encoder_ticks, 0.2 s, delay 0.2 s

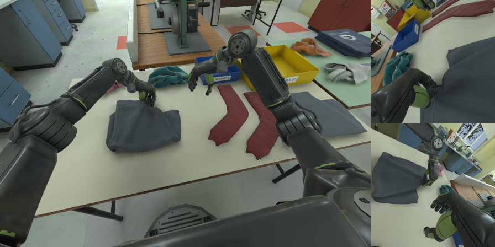R joints 54 33 -30 95 67 -89 -12, 537 -168 140, 1 1 -100, 64 77 1, 50, tips 14 15 124, 21 79 125, 4 79 125, -13 79 122, -28 82 109. L joints 75 11 -73 42 90 -67 -43, 628 57 19, -6 12 -99, -37 92 13, 0, tips 12 -49 120, 24 -57 125, 4 -60 126, -13 -53 122, -27 -54 109. Torso joints 335. Base. Head -12 52. Camera 96 -17 517, 60 -13 -79, -21 -98 0
2667,2427,1711,3134,2807,1030,1912,50,14,15,124,21,79,125,4,79,125,-13,79,122,-28,82,109,2907,2172,1223,2524,3067,1289,1555,0,12,-49,120,24,-57,125,4,-60,126,-13,-53,122,-27,-54,109,335,0,0,2048,1912,2640

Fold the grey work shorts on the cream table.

2666,2427,1712,3136,2807,1030,1914,50,15,14,124,21,79,125,4,79,125,-13,80,122,-28,82,109,2912,2246,1250,2641,3064,1299,1620,0,20,-76,103,20,-37,116,5,-46,119,-13,-53,122,-27,-54,109,335,0,0,2048,1913,2641
